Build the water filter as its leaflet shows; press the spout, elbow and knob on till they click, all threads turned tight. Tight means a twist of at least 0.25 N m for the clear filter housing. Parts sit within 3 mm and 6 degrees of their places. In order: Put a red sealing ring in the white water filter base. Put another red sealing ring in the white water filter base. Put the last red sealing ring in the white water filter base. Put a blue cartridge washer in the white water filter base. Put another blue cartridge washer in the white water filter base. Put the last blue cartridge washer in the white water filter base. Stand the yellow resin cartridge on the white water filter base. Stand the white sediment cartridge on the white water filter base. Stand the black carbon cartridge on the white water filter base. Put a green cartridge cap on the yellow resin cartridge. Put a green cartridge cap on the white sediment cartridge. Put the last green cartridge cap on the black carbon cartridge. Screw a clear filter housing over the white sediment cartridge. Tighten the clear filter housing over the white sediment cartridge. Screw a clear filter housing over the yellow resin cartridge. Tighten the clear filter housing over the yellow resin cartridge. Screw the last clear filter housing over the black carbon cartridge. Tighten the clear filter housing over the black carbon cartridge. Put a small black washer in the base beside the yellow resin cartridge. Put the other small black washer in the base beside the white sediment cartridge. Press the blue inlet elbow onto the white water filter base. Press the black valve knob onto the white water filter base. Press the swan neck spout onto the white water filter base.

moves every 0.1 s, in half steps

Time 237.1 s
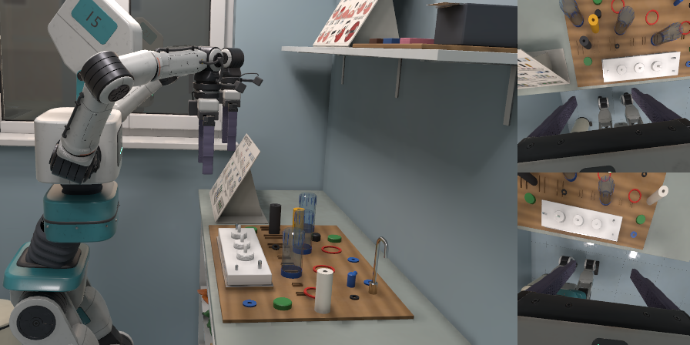C513 R467581599500600500517500402128e422524540 L478582682500600500518500402128e421527729

hold
B505500498
B518500493
B534500487
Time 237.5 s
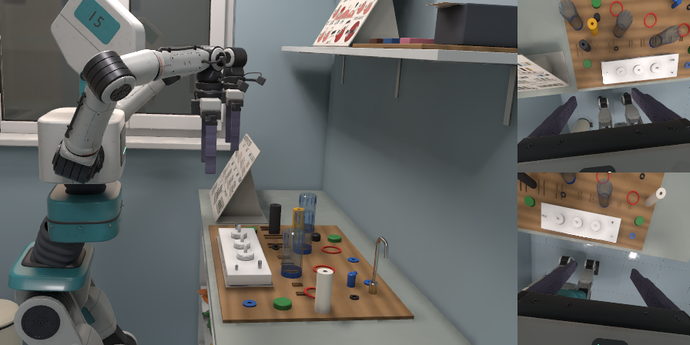C513 R471581598501600500516500401128e424524540 L483581681501600500516500401128e425527729

B545499483
B550499481
B547499482
B538500485
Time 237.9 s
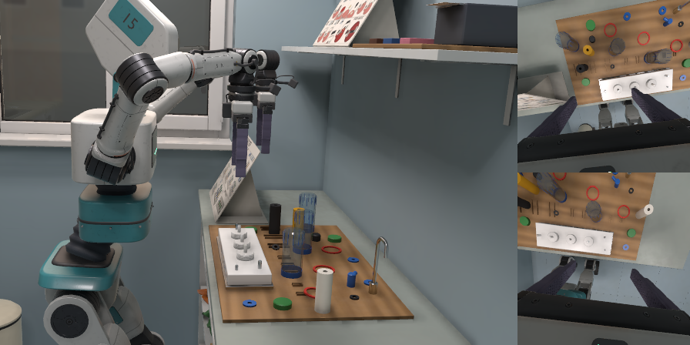C513 R490582595500600500510500401128e439524540 L507582678500600500511500401128e450527729

B523500491
hold
hold
hold
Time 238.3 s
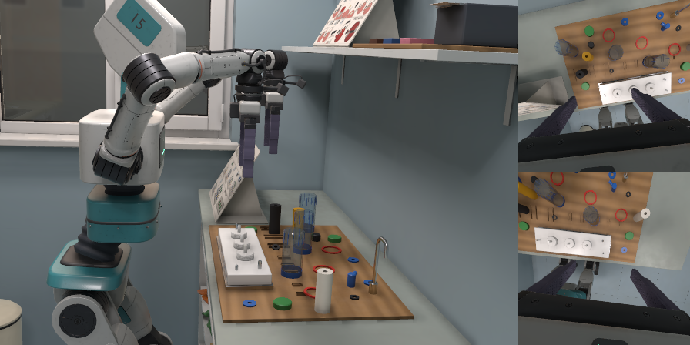C513 R493581595500600500509500400128e443524540 L510581677500600500510500400128e457527728

hold
hold
hold
hold
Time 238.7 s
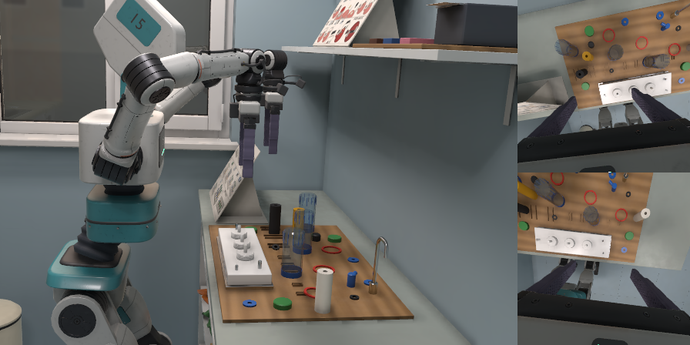C513 R493581595500600500509500400128e443524540 L510582677500600500510500400128e457527729

E505503
E524513
E549527
E564535
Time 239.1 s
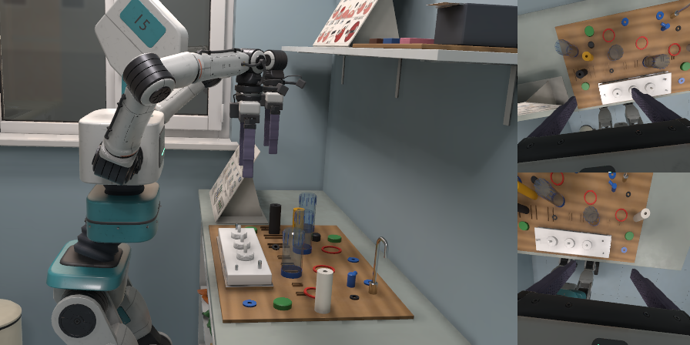C513 R493581595500600500509500400128e443524540 L510582677500600500510500400128e457527729

E557531
hold
hold
hold
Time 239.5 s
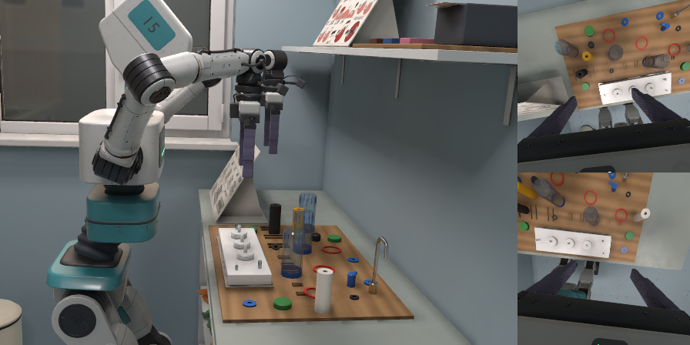C513 R493581595500600500509500400128e443524540 L510582677500600500510500400128e457527729

hold
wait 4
R504500498500500498500
R512500492502500494500
R522498486504500490500
